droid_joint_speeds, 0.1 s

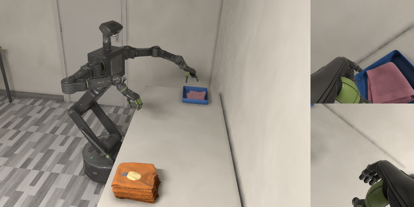R joints 95 84 -94 133 61 -58 46, 418 -288 954, 10 2 -100, 98 19 10, 44, tips 15 17 124, 21 76 125, 4 77 125, -12 77 121, -28 79 109. L joints 80 59 -80 89 45 -65 60, 615 392 935, 15 8 -99, -92 -36 -17, 56, tips 15 2 125, 15 -95 127, 7 -44 74, -10 -40 66, -22 -39 60. Torso joints 377. Base. Camera 1156 -1681 1827, -34 81 -47, 91 41 4

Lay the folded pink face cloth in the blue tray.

[0.00, 0.00, 0.00, 0.00, 0.00, 0.00, 0.00, 0.54, 0.000, 0.000, 0.000, 0.000, 0.000, 0.000, 0.000, 0.000, 0.000, 0.000, 0.000, 0.000, 0.000, 0.000, 0.000, -0.06, 0.02, -0.01, -0.05, -0.01, -0.05, 0.07, 0.44, 0.000, 0.041, -0.016, 0.000, -0.044, -0.016, -0.010, 0.000, 0.005, 0.000, 0.000, 0.010, 0.009, 0.000, 0.011, 0.000, 0.000, 0.000, 0.00]
